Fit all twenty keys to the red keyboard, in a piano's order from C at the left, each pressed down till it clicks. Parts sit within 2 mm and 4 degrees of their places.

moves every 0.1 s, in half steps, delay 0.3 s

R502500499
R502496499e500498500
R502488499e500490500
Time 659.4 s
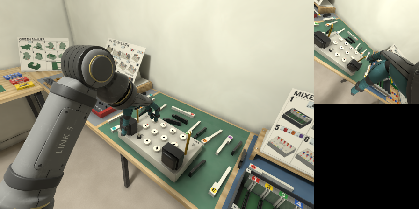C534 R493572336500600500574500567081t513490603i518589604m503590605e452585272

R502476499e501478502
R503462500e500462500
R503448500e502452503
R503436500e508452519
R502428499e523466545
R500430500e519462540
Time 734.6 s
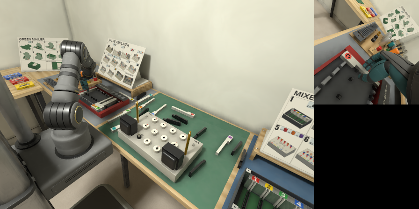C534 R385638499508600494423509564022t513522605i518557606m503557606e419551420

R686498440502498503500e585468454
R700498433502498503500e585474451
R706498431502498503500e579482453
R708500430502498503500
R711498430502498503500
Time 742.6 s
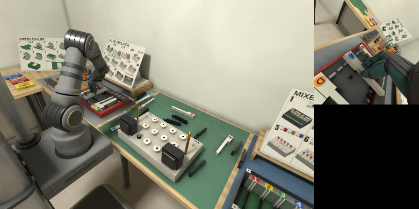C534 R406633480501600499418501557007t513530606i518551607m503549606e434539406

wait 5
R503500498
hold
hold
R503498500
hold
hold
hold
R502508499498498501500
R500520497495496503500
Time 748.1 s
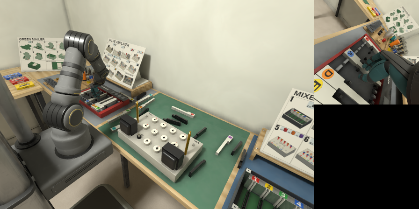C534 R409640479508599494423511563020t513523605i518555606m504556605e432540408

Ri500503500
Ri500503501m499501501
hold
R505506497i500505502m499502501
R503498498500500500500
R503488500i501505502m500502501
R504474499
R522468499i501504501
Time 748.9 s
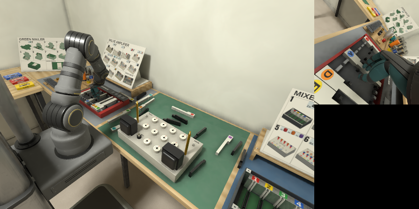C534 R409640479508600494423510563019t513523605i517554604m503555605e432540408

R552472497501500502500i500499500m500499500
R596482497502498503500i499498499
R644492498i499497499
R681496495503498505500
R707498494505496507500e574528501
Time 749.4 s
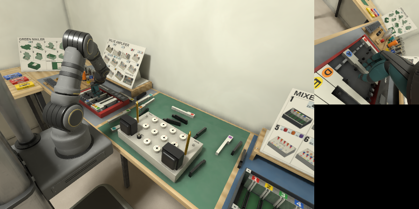C534 R412636479508600495423510563023t513523605i518559606m503557606e433539406

R721500492505496507500
R726500493505496507500
R723500492505496507500
R718500491
R692502490503498505500
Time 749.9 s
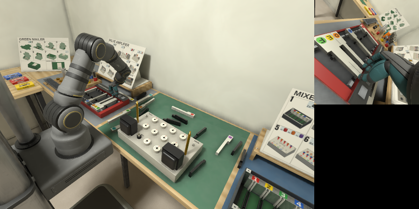C534 R444635478504600497422505562021t513523605i517556605m503556606e445542405

R656502491
R609510493
R564520496
R530526498
hold
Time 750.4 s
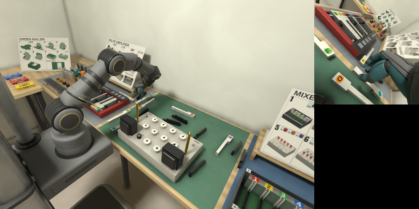C534 R480635477501600499420501560021t512523605i517556605m503556606e461557408

hold
hold
hold
R500500500
hold
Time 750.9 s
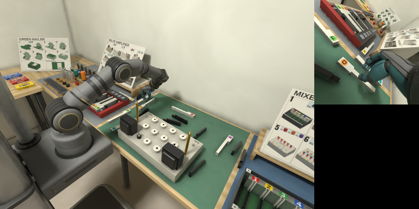C534 R491639477500600500420500560021t512523605i517556605m503556606e466563409

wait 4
R500500500
hold
hold
R499516498501498502500
R499534498
R499546498
R500548500500498500500
R502538499
R502528499
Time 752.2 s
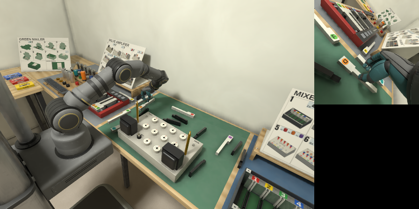C534 R490641477500600500420500560021t512523605i517556605m503556606e466564409

hold
hold
R500502500
hold
hold
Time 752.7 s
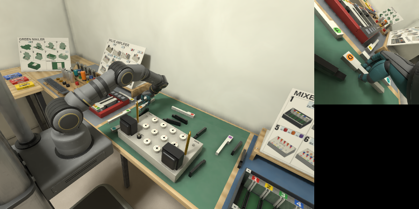C534 R490648477500600500419500559021t512523605i517556605m503556606e467568410

Rt501512499i501494500m500492500
hold
Ri500494500
Rt501508499i500493500m501495499
Rt501512497m501493497
Rt501516495i499491498m501491496
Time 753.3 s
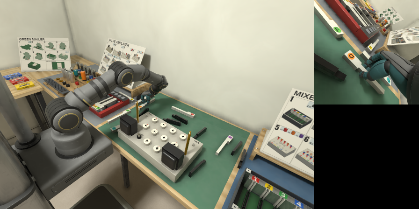C534 R490649477500600500419500559010t513529605i518552606m503551606e467568410

Rt500518494i499490497m500489495
Rt500519494m500488494
Rt500520493i499490497
hold
hold
R500486500
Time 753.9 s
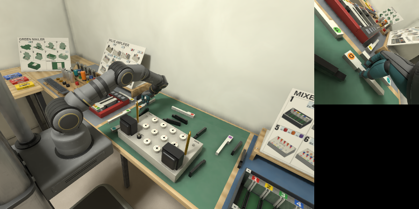C534 R490648477500600500419500559007t513530606i518550607m503549606e467568410

R496466501
R482422503
R459384505
R416372513
R372386520
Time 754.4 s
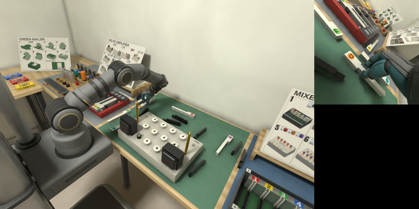C534 R490647477500600500419500559007t513530606i518550607m503549606e467568410

R333424528500498500500e413408486
R307458533
R291482534498498501500
R285494536
R284498535
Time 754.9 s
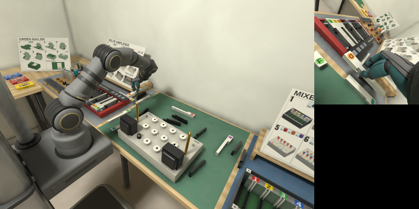C534 R470626481501600500419500559007t513530606i518550607m503549606e457551406

R284498535500498500500
R284498535
R286498535500498500500
R294498535
R310502530
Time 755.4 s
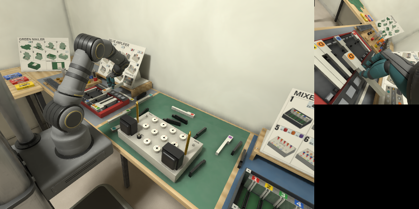C534 R430625488501600499419501558007t513530606i518550607m503549606e441542407

R348516525
R388532516
R435546509
R469550505
R490538503
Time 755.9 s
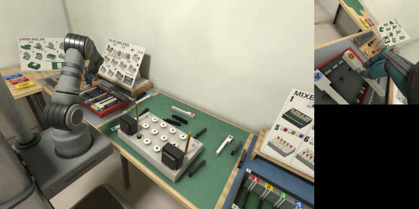C534 R393626494501600499418501558007t513530606i518550607m503549606e429543412

hold
hold
hold
hold
R502498499
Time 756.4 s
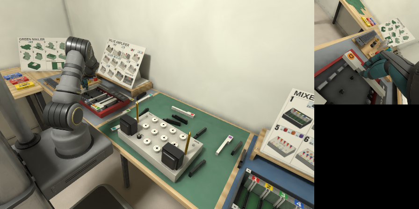C534 R387634495500600499418501558007t513530606i518550607m503549606e426547417

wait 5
R503498498
hold
hold
hold
R504504499497496502500
R506512501493494505500
R506518501492494506500
R506522501493496505500
R503522500
R503522500498498501500e495514511
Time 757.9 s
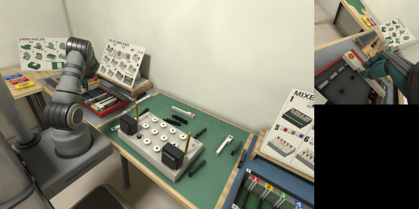C534 R387634495500600498418501557007t513530606i518550607m503549606e427548417

R502518499
R502516499
R502510499
R502508499
hold
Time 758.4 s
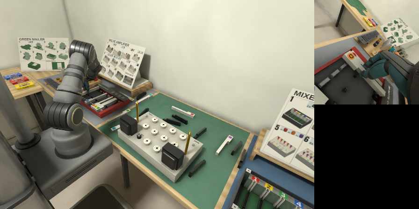C534 R388638495498600495416501555007t513530606i518550607m503549606e427551420

hold
hold
hold
hold
Rt499503499i500495499m500499500
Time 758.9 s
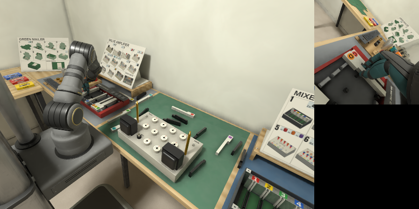C534 R387640495498600495416501555007t513530606i518551607m503549606e427552421

Rt500499500i500499500m500499500
Ri500501500m500501500
Rt500499500i500502500m500501500
Rt500499500i500502500m500502500
Rt500498499i500503499m500503499
Rt500493499i500506499m500508499
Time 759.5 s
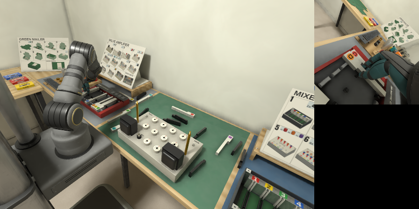C534 R387640495498600495416501555011t513528606i518552607m503550606e427552421

Rt499495499i500504499
Ri500502499m501503500
Rt500500499i500499499m501499500
hold
hold
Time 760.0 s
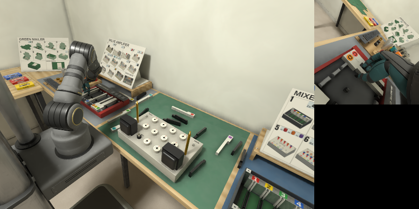C534 R388640495498600495416501555022t513522605i518557606m503558605e427552421

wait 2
R502490499499502498500
R502478499500504497500
R508470497500508493500
R517476493500514486500
R521486492497516482500
R521500492498514484500
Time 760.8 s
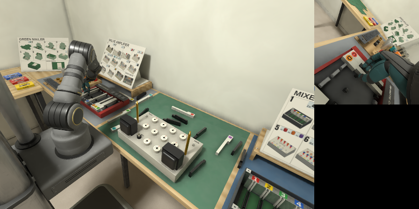C534 R388639495499600495417502556020t513523604i518556605m504556605e426551420

R515510494497510490500
R509520496
R506522498
R503522498
R502516499
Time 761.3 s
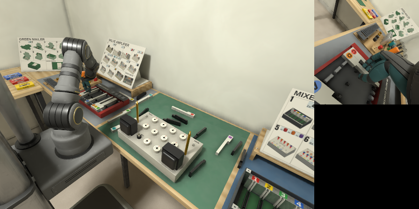C534 R391638494507600494422510562020t513523604i518556605m504556605e423548417

hold
R503512498
hold
hold
R503502498t500497500i500506501m500505501
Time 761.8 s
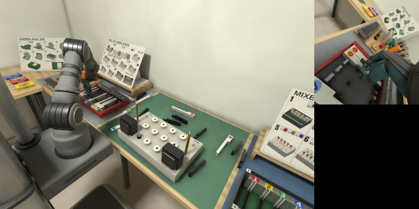C534 R391640494507600494423510563019t513523604i518555605m504555605e423549418

R503492498500500500500m500506501
R504478499t500497500i499507501m500507501
R512468499i499506501
R543468494501500502500i500501500m500501500
R581478489i501498500m500498500
R634488480502500503500
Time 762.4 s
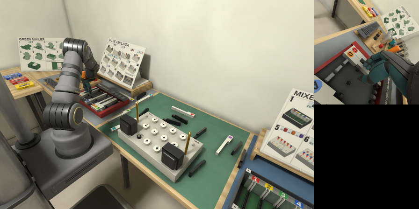C534 R391639494507600494423510563028t513520604i517561606m504561606e423548418

R675494476503500505500
R706498468503500505500i500499500
R722498466505500507500
R728500464505500507500e589512476
R731500465505500507500
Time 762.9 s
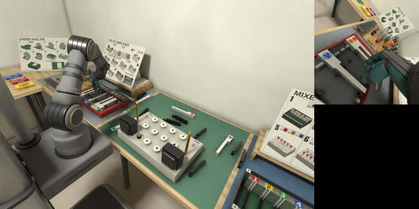C534 R407635492506600495423508563028t513520604i518560606m504560606e431545414

R728500464505500504500
R718500467505500504500
R685500470
R645504475502500503500
R592514484
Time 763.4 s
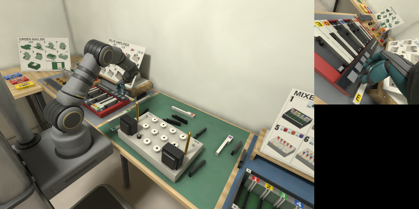C534 R454635485502600498423502563027t513520604i518559606m504559606e448548409

R552526490
R522524496
R509516499
hold
hold
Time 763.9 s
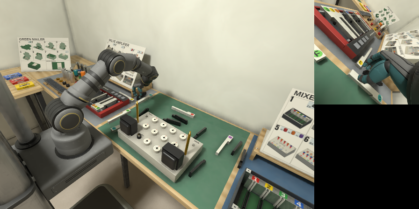C534 R476637482500600500423500563027t513520604i518559606m504559606e460556409

R500500500
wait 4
R498500501
hold
hold
R499516498
R499532498
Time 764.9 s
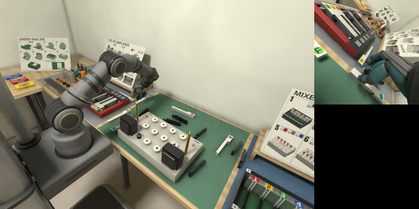C534 R477639482500600500423500563027t513520604i518559606m504559606e460558409

R499546498501498502500
R500548500
R502538499
R502528499
hold
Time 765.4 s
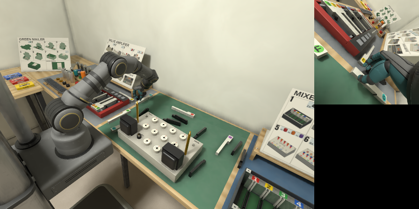C534 R477643482500600500423500563027t513520604i518559606m504559606e461559410

hold
hold
hold
hold
Rt501511500i500494500m500492499
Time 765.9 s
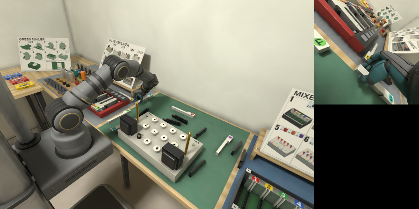C534 R477648482499600500422499563027t513520604i518559606m504559606e463562411

hold
Ri500494500
Rt500507500i500494500m500495500
Rt501512498i500494500m500493499
Rt501517497i500494500m500491499
Rt501520494i500492498m500490497
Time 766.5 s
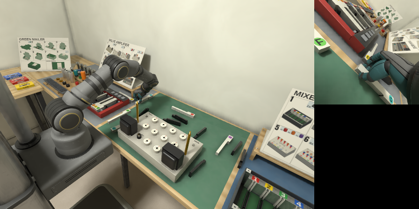C534 R477648482500600500422499563016t513526605i518555606m504554606e463562411

Rt500520494i499491498m500489496
Rt499517495m500488495
hold
hold
R500490500
R500470500
